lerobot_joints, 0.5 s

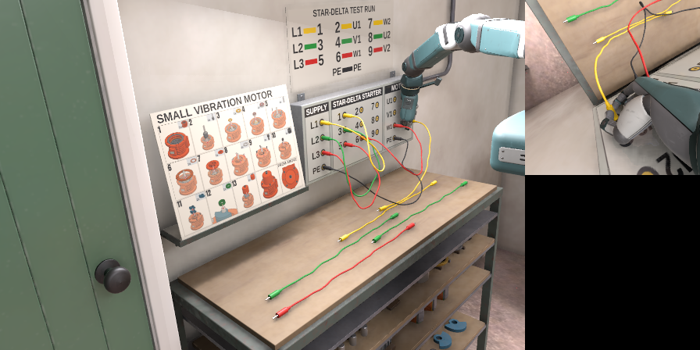R joints 34 76 38 50 -141, 672 -450 1070, 36 -69 -63, -8 65 -76, 0, tips 22 38 105, 19 57 108, 7 45 63. Torso joints 870. Camera -184 1025 1472, 72 -61 -33, -66 -74 -9
{"j1.pos": 33.8, "j2.pos": 76.0, "j3.pos": 37.9, "j4.pos": 49.5, "j5.pos": -141.5, "grip.pos": 0, "thumb_x.pos": 22.1, "thumb_y.pos": 37.7, "thumb_z.pos": 105.1, "index_x.pos": 18.5, "index_y.pos": 57.2, "index_z.pos": 108.3, "middle_x.pos": 6.6, "middle_y.pos": 45.3, "middle_z.pos": 62.9, "t1.pos": 870.1}

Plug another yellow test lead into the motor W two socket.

{"j1.pos": 33.9, "j2.pos": 74.3, "j3.pos": 41.0, "j4.pos": 47.4, "j5.pos": -141.4, "grip.pos": 4, "thumb_x.pos": 22.4, "thumb_y.pos": 32.9, "thumb_z.pos": 105.9, "index_x.pos": 17.9, "index_y.pos": 61.1, "index_z.pos": 108.5, "middle_x.pos": 6.6, "middle_y.pos": 45.3, "middle_z.pos": 63.0, "t1.pos": 870.2}
